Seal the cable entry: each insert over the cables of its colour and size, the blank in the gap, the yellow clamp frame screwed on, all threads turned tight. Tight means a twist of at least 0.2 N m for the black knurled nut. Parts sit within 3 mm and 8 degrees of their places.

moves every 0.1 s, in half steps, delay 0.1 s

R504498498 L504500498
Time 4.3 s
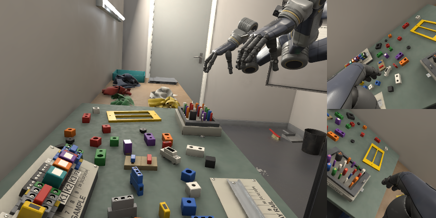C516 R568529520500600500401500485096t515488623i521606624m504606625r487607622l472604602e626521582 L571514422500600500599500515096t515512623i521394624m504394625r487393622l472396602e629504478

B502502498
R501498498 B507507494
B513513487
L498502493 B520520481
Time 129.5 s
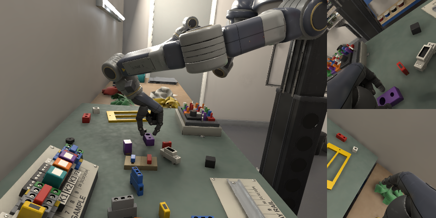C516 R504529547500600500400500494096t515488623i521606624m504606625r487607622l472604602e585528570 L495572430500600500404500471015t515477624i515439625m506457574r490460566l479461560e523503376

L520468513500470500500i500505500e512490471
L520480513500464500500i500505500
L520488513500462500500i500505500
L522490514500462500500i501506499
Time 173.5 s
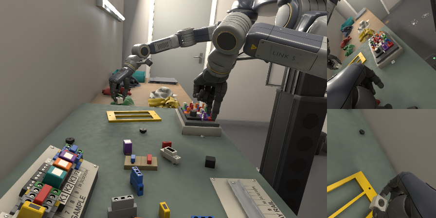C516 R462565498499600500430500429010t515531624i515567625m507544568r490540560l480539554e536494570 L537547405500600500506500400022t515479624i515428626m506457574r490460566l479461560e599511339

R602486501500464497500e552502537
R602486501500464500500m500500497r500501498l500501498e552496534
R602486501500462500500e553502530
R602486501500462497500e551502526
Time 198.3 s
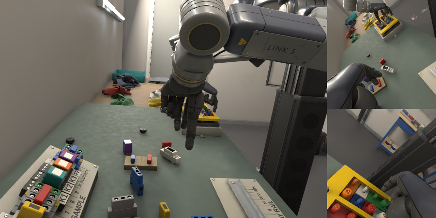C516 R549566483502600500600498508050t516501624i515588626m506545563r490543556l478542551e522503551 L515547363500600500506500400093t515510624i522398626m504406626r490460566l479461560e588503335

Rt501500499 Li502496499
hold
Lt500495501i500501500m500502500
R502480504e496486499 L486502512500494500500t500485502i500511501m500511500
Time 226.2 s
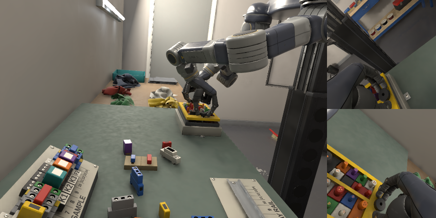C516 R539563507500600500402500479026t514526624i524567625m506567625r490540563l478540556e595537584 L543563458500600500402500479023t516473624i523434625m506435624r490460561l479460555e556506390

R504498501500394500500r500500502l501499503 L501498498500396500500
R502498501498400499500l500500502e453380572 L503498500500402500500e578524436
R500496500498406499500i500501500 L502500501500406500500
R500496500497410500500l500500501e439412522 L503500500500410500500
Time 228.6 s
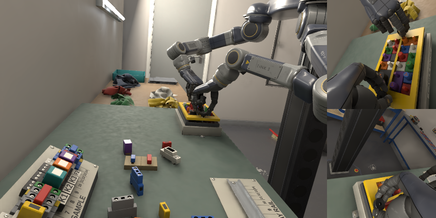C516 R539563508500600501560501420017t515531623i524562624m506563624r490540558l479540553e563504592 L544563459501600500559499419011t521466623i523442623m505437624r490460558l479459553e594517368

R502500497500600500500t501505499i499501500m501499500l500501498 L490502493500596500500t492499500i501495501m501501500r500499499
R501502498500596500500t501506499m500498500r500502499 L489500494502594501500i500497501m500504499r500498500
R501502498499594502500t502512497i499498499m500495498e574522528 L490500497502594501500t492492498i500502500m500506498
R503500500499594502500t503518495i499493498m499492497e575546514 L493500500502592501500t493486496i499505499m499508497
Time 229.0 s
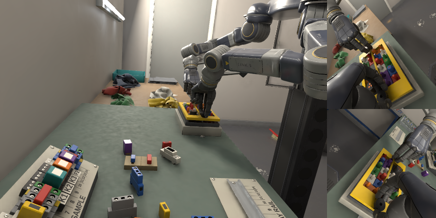C516 R540563508500600502493502400020t514529624i524563624m506565625r490542556l478542551e579506600 L544563458500600499492500400019t518470624i523438625m507435625r490458557l478459552e580509370

R503500500497592500500t504525491i498489497m499488495 L493500502502590501500t493486495r499499499
R501500498497590500500t505527489i498488496m499486494r500501500 L493498502500590500500t493487496i499503499
R500500497499596502500i498488496m500485494e554606451 L492498504500596500500t493489496i500502499m500507497e413478563
R498498499499604502500t504522492i499490497m500487495 L492498507503604500500t494491497m500506498e415474574
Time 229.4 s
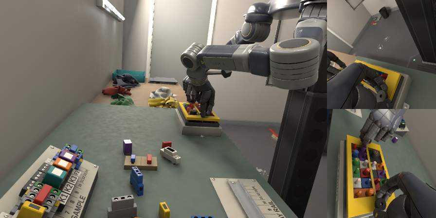C516 R540563508501600501439501421017t514531623i523562624m505565624r490542556l478542551e589516599 L544563457500600499439499421017t517469624i523440624m506435625r490457556l478459551e569508377

R497496500498610503500t500509498i500496499m500495499 L494498508503608500500t498496499i500501500m500503499e420472580
R497496500499608504500t498499500i500501500m500501500r500499500 L497498508500608500500t501500500i499500500m499500500e430472583
R500496503499576502500t498498500i499502500m500502500 L498498509500574500500t500502500i499498500m500499500e454480561
R502498504499534502500i499503500m500502500 L500498507501532498500t499503500i500498500m500498500
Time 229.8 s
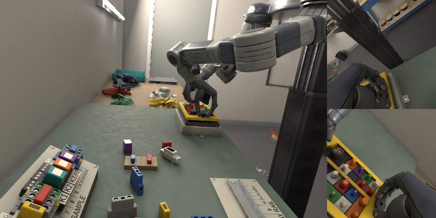C516 R540563507501600500400501493020t514530624i524563624m506566625r490543556l478542551e594543575 L543563457499600499400499494019t519470624i523438625m506434625r490457556l478459551e551501395

Rt500499500 Li500499500m500498500
hold
L502496504m500501500
R501498498i500499500 Lm500501500
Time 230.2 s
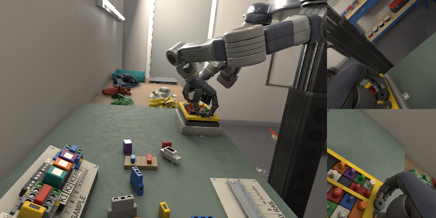C516 R540563508500600500400500501023t514528624i523566625m506567625r490542556l478542551e594544574 L543563457500600500400500501024t517473624i523436625m506432625r490457556l478459551e551501396

hold
R503498500500496500500 L502498501500496500500
R503498500500462500500 L502500501500462500500i499502499
R500500500500420500500 L503500500500420500500e543520442
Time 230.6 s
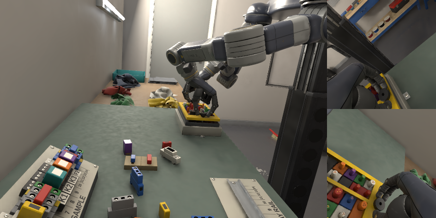C516 R540563507500600500400500496023t514528624i523565625m506567625r490542556l478542551e594541578 L543563458500600500400500496024t517473624i523435625m506433625r490457556l478459551e552502394

R503500502500398500500 L501498498500400500500
R504500501498394499500 L501498498500396500500i500502499e572524427
R503498500498400499500e459380574 L500500500500400500500
R502498501497408500500 L500500503502408501500
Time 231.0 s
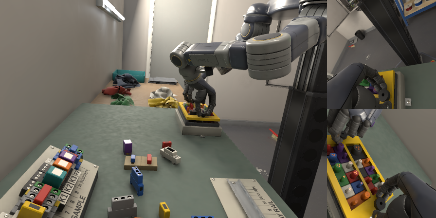C516 R540563508501600502429501429023t514528624i523565625m506567625r490542556l478542551e589517598 L543563457500600500429500430023t517473624i523436624m507434625r490457556l478459551e567507378

R499498502497412500500e442410524 L502500501500412500500e574516451
R499496502498414499500m500499500 L503500500500412500500
R500496500498414499500 L503498500500414500500
R501498498497410500500 L503498500500412500500e573530480
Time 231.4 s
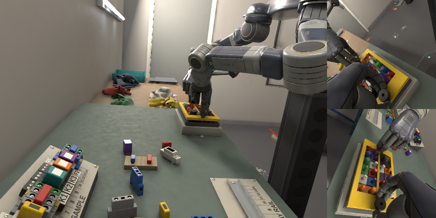C516 R540563508500600501480501402023t514528624i523565625m506567625r490542556l478542551e579504601 L543563458500600500480500402024t517474624i523436624m506434625r490457556l478459551e579509371

R501498498497406500500 L503500500499408502500i500501500e573544492
R501498498498406499500 L503500500499406502500
R501498498498406499500 L502500501500406500500
R501500498500404500500t500501499 L500500500500404500500i500501501
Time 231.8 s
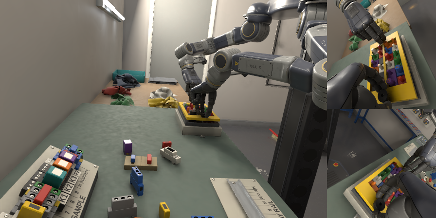C516 R540563508500600500554500416023t514527624i523565625m506566625r490542556l478542551e561503590 L543563458500600500554499416023t517473624i523437624m506434625r490457556l478459551e597521370

R501500498500398500500e419482424 L498498499499398502500i500500501
R503500500500392500500t501499501i501499501m501498501r500498510l501497509 L500498497499392502500t498497500m500503500r500503510l501502508
R503500500500390500500t503522494i499491498m500491497r500498508l501498507e432476414 L498498499499390502500t500487497i500504499m500506498r500503509
R502500501502402501500t506543479i498480492m499480490r500500504l501499504 L500500500497398500500t503465486i498515494m499516493r500501505l501501504
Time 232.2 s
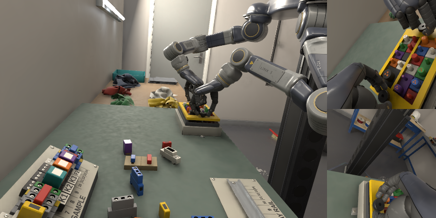C516 R540563507500600499598499478023t515527624i523564625m506565625r490540561l479539555e545499574 L543563458500600501597500477023t515474624i523437625m506435625r490459561l479460555e602542389

R502500501502442501500t508552467i496475488m499477486r500500497l500501498 L503502500498438499500t508449471i497524489m499523488r500499498l500499498
R504500501500490500500t505544475i497479490m500482490r500500497 L503502500498490499500t507454475i497519491m499518490r500500497
R506498502502546501500t503538481i494482493m501484493r500500497l500500498e519504534 L501500498497548500500t507459480i496516494m500518492r500500497
R507498500502590501500t501530487i492490497m501487495r500500497l501501498 L500500497497590500500t506467485i494507497m502514494r500500497l500499498
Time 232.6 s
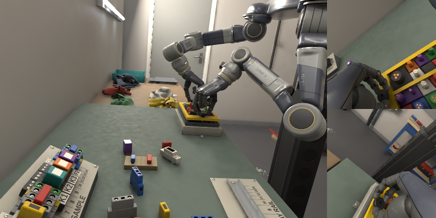C516 R539563507500600500600500507013t517532623i528559623m506562623r490540561l479540555e543498571 L543563458500600501600500507013t514469623i526444623m503438623r490459562l478460556e601545393

R507500500500608500500t501524491i495492497m499490496l501501498e564522585 L501502496497608500500t505474490i497506498m502510496
R507500498499610502500t501516495i497494498m501493498r500501497l500501498 L501504496498610499500t502482494i497503499m503506498r500499497l500499498
R505500496500608500500t500511497i497497499m501496499l500500498e578520576 L501504496500606500500t499488497i498502500m502504499r500499497l500499498
R504500498500604500500t500507499i498499500m501498500l500500498 L500502497500604500500t497493498i499500500m502502499e450396440
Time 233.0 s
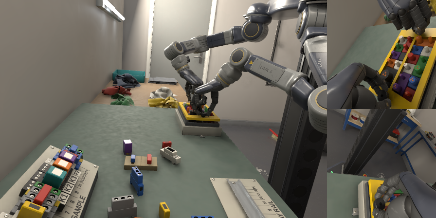C516 R540563508500600501577501436016t515530624i525561624m505563624r490541558l479541553e558503588 L543563458501600499576499435016t517470624i523440624m505437624r490459559l478459553e597523371

R502500497499602502500t500505499i498500500m501499500r499501499l500501499 L498502496500600500500t497495499i500499500m501501500r500499498l500500498
R501500498499598502500t501505499i499500500r499501500e579506552 L495502496500596500500t497497499r500499500l501501499
R503500500499594502500t502504499m501500500r499501502l500500502 L496500499502594501500t498495499i500501500m500503499l501501501
R503502500500590500500r500500503e564508531 L496500499503592500500t498490497i499504499m500505498
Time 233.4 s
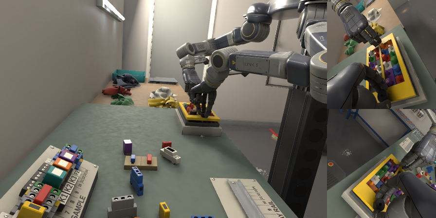C516 R540563508500600501521501402019t514529624i523563625m506563625r490542556l478542551e571504597 L544563458500600499522499402019t516471624i523438625m506436625r490458556l478458551e588511367

R503502500500588500500t503507498i500498499m500497499l501499502e566538515 L496500499503590500500t499483495i499507498m500508497
R503500500500588500500t503511497i500496499m499495498r501500500l501500500 L496498499502590501500t499481494i499507498r500500499l500500499
R503500500499588502500t503514496i500495498m499493497r500501498l500500499e559578482 L496498502500590500500t498481494i499508498m499509497l500499499
R503500500500592503500t504518495i499492498m500491497l500501498 L496498502500594500500t498481494m499510496
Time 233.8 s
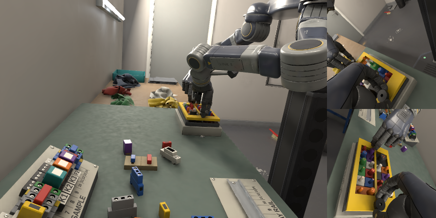C516 R540563508501600500449501414019t514530624i523563625m506564625r490542559l479541553e588515600 L543563457500600500449500414017t517470624i524439625m507436625r490458557l478459552e569507377

R503500500502598501500t504520494m500490497r499501498 L498498503502600501500t498482494m499509496r500499499
R501498498502604501500t502510497i499496499m500495498r500500499 L496498505502606501500t499491498i499504499m500505499e420472577
R500498500502608501500t500499500i500500499m499500500r500499501l500499501 L498498506501610498500t500500499i500499500m501500500r500500501l500501500
R500498500502586501500t500498500i500502500m500502500 L498498506501586498500t500501500i500498500m501498500r500501500
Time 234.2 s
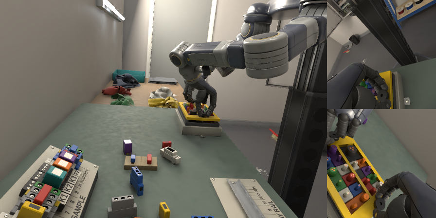C516 R540563507500600500404500471018t514530624i524563625m506564625r490543557l478542552e594539581 L543563457499600500404499472018t517470624i524439625m506436625r490457556l478458551e554503392

R503498500502544501500t500498500i500503500m500503500 L499498504501542498500t499502500i500497500m500497500
R504500501 L500498503500512500500
Lt499501500
hold
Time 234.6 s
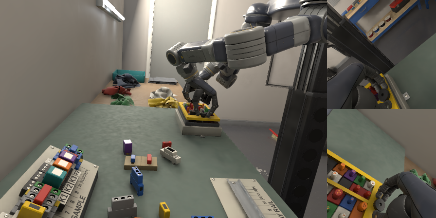C516 R540563507499600500400499501024t514527624i524565625m506567625r490542558l478541553e594544574 L543563458500600500400500500023t517473624i524435625m506434625r490458556l478459551e551502396

Rt500499500i500501500r500500502l501499502
Rr500498503
R502500501500476500500t501499500i500501500m500501500r500498503l501498503 L502498501500476500500i500501499e509498484
R502500501500432500500i500501500r500498503l501499503 L502498501500432500500
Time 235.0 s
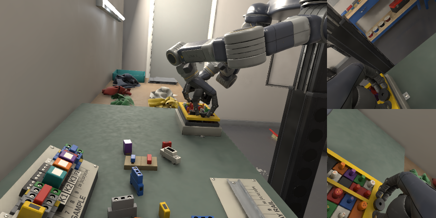C516 R540563507500600500400500498025t514527624i524566625m506567625r490541560l479540554e594544574 L543563458500600500400500498024t516473624i524435625m506434625r490458556l478459551e551502396

R504500501501402498500r500500502e496404609 L503500500500404500500e557522430
R506500499500394497500r500500502l500500502 L503500500502396501500t500499500
R503498500498398499500i500501500r500500502l500500502 L501498498502398501500e577524430
R502496501497406500500r500500502e450380557 L500498500502406501500
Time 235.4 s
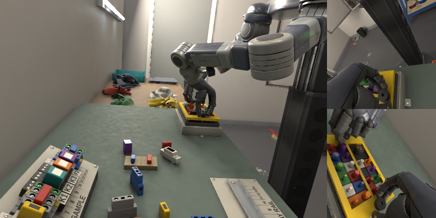C516 R540563508501600502431502427026t515526624i524567625m506568625r490540564l479539558e589518598 L543563457500600500432500427023t516473624i524436624m507435624r490458556l478459551e566507379

R499498502497410500500r500500502e443400530 L502500501500412500500
R497498500497412500500l500500501 L502500501500412500500
R497498500498414499500 L502498501500412500500
R501496498498412499500 L503498500500412500500i499500501e571524476
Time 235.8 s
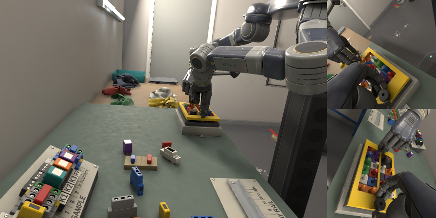C516 R539563508500600501490501400026t515526624i523568625m506567625r490540565l479539559e576502601 L542563458500600499492499400024t516473624i524436624m506434625r490458556l478459551e582510369

R505498496498406499500i500500501 L506500499500410500500e571540488
R504498498497404500500 L504500501500406500500
R503498500498406499500 L502500501500406500500i500501500e557562518
R502500501500406500500 L500500500500406500500
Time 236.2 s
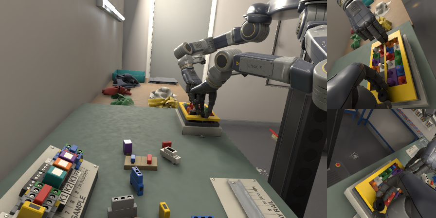C516 R540563508500600500557500418027t515526624i523568626m506567625r490540565l478539559e562502591 L543563458501600500557499418024t516473624i523436625m506434625r490458556l478459551e596520369

R500500500500400500500 L500500500499400502500
R503500500500394500500t500501501i500497500m500499501e424482421 L500498500499392502500t499501500m500501500r500502508l501502507
R503500500500392500500t500504499i500497499 L498498499499390502500t500487497i499506498m500505498r500502509
R502500501502394501500t502522494i499488497m500491497r500501499l500501499e441476416 L500500500498392499500t503468488i498515494m499514494r500501505l501501504
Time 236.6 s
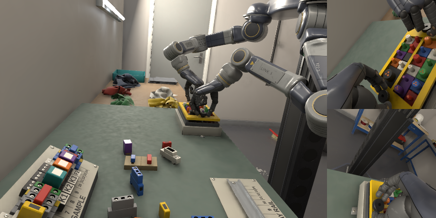C516 R540563508500600500598500482024t515526625i523566626m506566625r490540565l478539559e546499575 L542563458500600501598501482023t515474624i523437625m506435624r490460562l478461557e602541387

R502500501500428500500t505540481i497480492m499482491r500500497l501501497 L503500500498426499500t506453475i497523490m499521489r500499498l501499498
R503500500500474500500t506546475i497477491m499479489 L504502498t507455476i498519492m499517492r500500497
R504500501500532500500t503537482i498482493m500485493r500500497e512504521 L501502498497532500500t508459479r500500497
R504500501502580501500t503535484i498481493r500500497l501500498 L501500498497582500500t507464483i497516494m499514494r500500497l500499498
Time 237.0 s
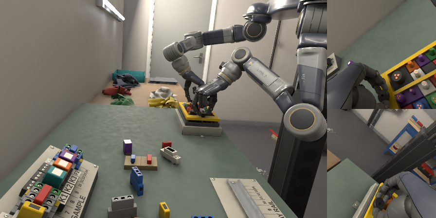C516 R539563507500600500599500511016t517531623i524563625m505562623r490540563l479539557e541497568 L543563458500600501599500511016t513470623i525441624m506438623r490459561l479460555e602548399

R504500501502606501500t502532486i497485495m500488495l500500498e559522582 L501502496497604500500t506470488i496510497m501511496l500500498
R504500501500612500500t502526490i497488496m499491496r500500497l500500498 L501504498498610499500t503478492i496506498m501507498r500499497l500499498
R504500501497610500500t501518494i498493498m499494498r500500497l500500498e580520583 L501504498498608499500t501485496i497504499m501504499l500499498
R506500499497606500500t501513496i499495498m500497499l500501498 L500504497498604499500t500490498i498503499m500502500r500499498e450394433
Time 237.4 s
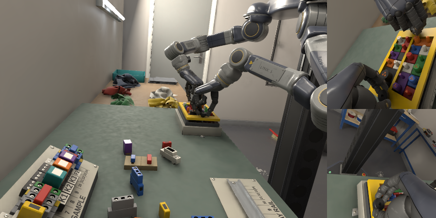C516 R539563508500600500574500433017t515530624i524562625m506562624r490540559l479540554e557502587 L543563458500600500573500432017t517470624i523440625m506437624r490459558l479459552e598525372

R506500499500602500500t500508498i499497499m500499500r500501498l500501498 L500502497500600500500t499493499i499502500m501501500l500499498
R503500500500600500500t501506498i499498499m501500500l500501498e578504556 L498502496500598500500t499495499i500501500m501500500r499499499l500500499
R503500500499598502500l500501499 L497502498500596500500t498497499i500500499m501500500r499499501l500500501e435466506
R503500500499594502500t502512497i499495499m500496499r499502499e566502535 L496500499503592500500t498498499i500500499m500499500r500500502l501501502
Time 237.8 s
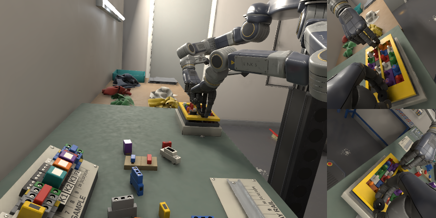C516 R540563508500600501509501400020t514529624i524563625m506565625r491541557l478541552e573502599 L543563458500600499510499400019t517471624i524439625m507436624r490458556l478458551e585510368

R503500500499590502500t503519494i498491497m499492497e568534519 L496500499503590500500t497497499i499502500m500501500r500500503l501501503
R503500500499588502500t505529489i498486496m499486495e566558505 L497500500500590500500t498491498i499504500m500504499
R503500500497588500500t505530488i498485495m500486494 L499498502500590500500t499483495i499509498m499508497l500500501
R501500498500590500500 L499498502500592500500t501476492i498513496m499510496r500500499l500500499
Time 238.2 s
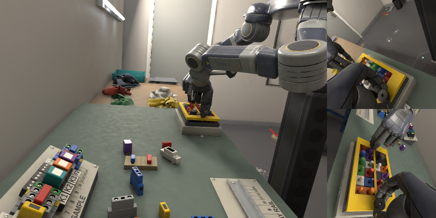C516 R540563508500600500446500416017t514531623i524562625m506564624r490542557l478541552e587512600 L543563457500600499446499416019t516471624i523438625m506437624r490458559l479459554e571508376

R502500497500598500500t504526490i497487495m500488495r500501499 L499498502500598500500t500480494i499511496m499508497r500499497l500499498e416474565
R501498498500604503500t503517494i498492497m499492497 L499498502501604498500t500487496i499507497m500505498r500500498l500500499
R500498500500608503500t501504499i500499500m499498500r500500499 L499498502501610498500t500497500i500501500m500501500r500500501l500500501e424470581
R500498500500598500500t500499500i501502500m500501500r500499500 L500498503500598500500t500501500i500498500m501498500
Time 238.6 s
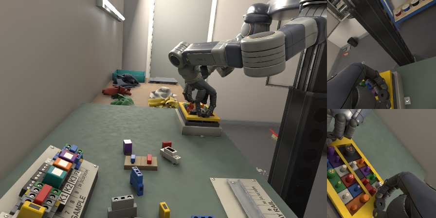C516 R540563507500600500403500475018t515530624i524562625m506564625r490543556l478541552e593536584 L543563457500600500403500476018t516471624i524438625m506437624r490458558l478459553e555503391

R502498501500558500500t499498500i500503500m500502500 L500498503500556500500t500503500i500497500m500497500
Ri500503500m500503500 Lt499503500i500497500m500497500
hold
Rm500501500 L502498501500502500500t499500500
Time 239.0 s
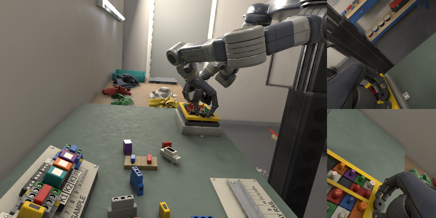C516 R540563508500600500400500501023t514527624i524565625m506567625r490542556l478541552e593543575 L543563458500600500400500500024t516474624i524435625m506434624r490458559l478459554e551501396

Rm500499500 Lt499500500i500497500r500500502l500500502
Li500498500m500499501
R503500500500486500500 L502498501500486500500
R503500500500446500500 L503498500500444500500m500499501r500500502l500500502e526508462
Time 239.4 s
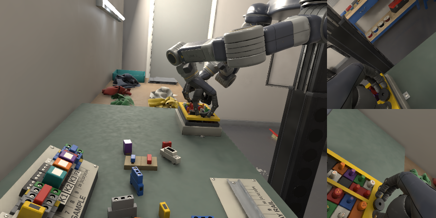C516 R540563508500600500400500499023t514527624i525565625m506566625r490542556l478541552e592543575 L543563458500600500400500500026t515474624i524432626m506433625r490458561l478459555e551501396

R502500501500408500500 L503500500500408500500
R504500501500394500500 L501500498500396500500r500500502e568526426
R504500501498396499500e472380584 L501498498500398500500r500500502l500500501
R503498500498404499500i500501500r500500501l500500501 L500498500502404501500m500499500
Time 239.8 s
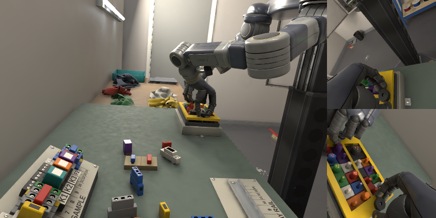C516 R540563508501600501428501431023t514527624i525565625m506567625r490542556l478541552e589519597 L543563457500600499427500431026t515474624i524432626m506434625r490458563l478459557e564506381

R500496500497410500500m500500499 L500500503502410501500r500501501e575518446
R499496502497414500500e443416512 L502500501500414500500m500497500r500501501l501501501
R499496502497416500500 L504498501500416500500m500499500
R501498498497416500500 L506498499500414500500r500501501
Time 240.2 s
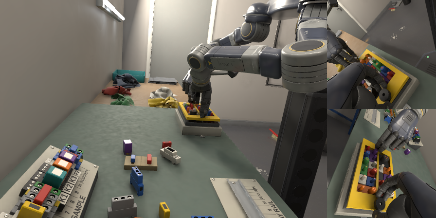C516 R540563508500600501485501401024t514527624i524566625m506567624r490542557l478541552e578502601 L543563458500600499485500401027t515474624i524434625m506432625r490459565l478460558e580509370

R502498497498410499500t500499500i500501500r500500502l500499501 L504500498500412500500i500498500r500501501l500501501e575538484
R501498498498406499500m500500501 L503502500500408500500
R501498498498404499500 L500500503500406500500i500497500e559558512
R503500500500404500500t501500500r500499501l501500501 L500500503500406500500
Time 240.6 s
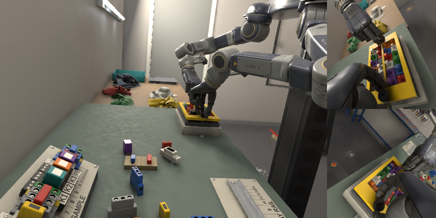C516 R540563508500600500543500410025t514527624i524567625m506567625r490542559l478540553e567502595 L543563457501600500543499410027t515474624i524432625m506432625r490460566l478461559e592515368

R502500501500402500500l501500501e422488431 L502500501499402502500
R502500501500398500500 L501498498499396502500
R503498500500394500500i499501500r500499506l501499506e428478416 L500498497499390502500i500504500m500505500
R503500500500392500500t501513497i498495499m500494498r500499505l501499504 L498500499497390500500
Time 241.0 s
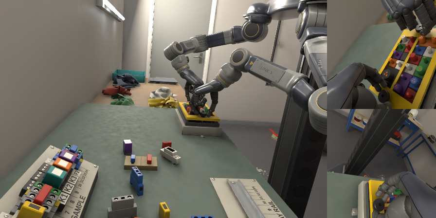C516 R540563508500600500593500464025t515526624i524567625m506566625r490541560l478540554e551500581 L543563458500600501593500464028t515474624i524431625m506432625r490460566l478461559e601533378

R502500501500412500500t504533487i497484495m500484493r500500502l500500502e454480431 L503500500498410499500i500504500m500504500
R502500501500454500500t507550471i497474490m499475487r500500497l500500497 L506502499498452499500t501493499i500501500m500501499l501500500
R504500501502508501500t507551466i497475489m499475486 L506504499496508499500t502479494i499506498m500507497r500500498l501500498
R504498501502562501500t506549469r500500497l501501498e528512546 L504502498496564499500t504464486i498515495m499515493r500500497
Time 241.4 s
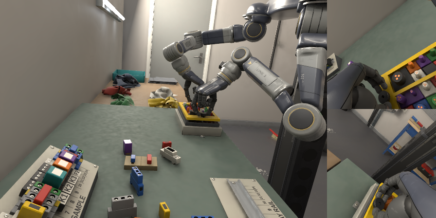C516 R539563507500600500599500513016t517531623i525562624m506562624r490540562l479540556e541496568 L542563458500600501599500513023t515474624i524436625m506436625r490460566l479461559e602548399

R506500502500598500500t506545473i494479491m499478489r500500497l501501498 L502502497498596499500t505459480i497518493m499518491l501500497
R506500502500610500500t507539480i493484494m500483492l501501498e567522588 L502502497498608499500t502462482i498514494r500500497
R508498503500610500500t509532485i493487495m501487494r500501497l500500498 L501502498500610500500t498466485i498513495m500515493r500500497l501499498
R507500500500606500500t509525490i496489496m501490496r500501497l500500498e580516577 L501502498501606498500t495472488i499511496m500512495l500500498
